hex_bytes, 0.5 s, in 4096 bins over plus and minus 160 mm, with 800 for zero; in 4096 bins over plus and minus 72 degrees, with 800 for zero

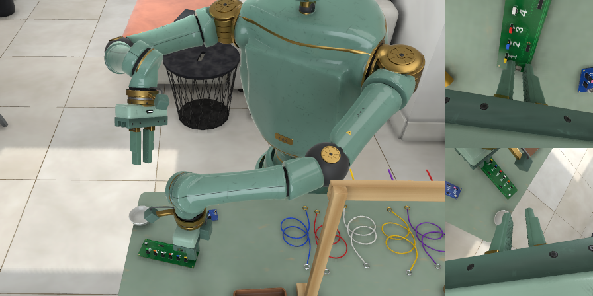R -180 631 666, -4 85 -52, -62 -43 -65, 20. L -70 828 558, 0 100 0, 25 0 97, 14. Camera 851, 0 67 74, 100 0 0

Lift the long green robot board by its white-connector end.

800800800800800800D0684A802852800800800DF9
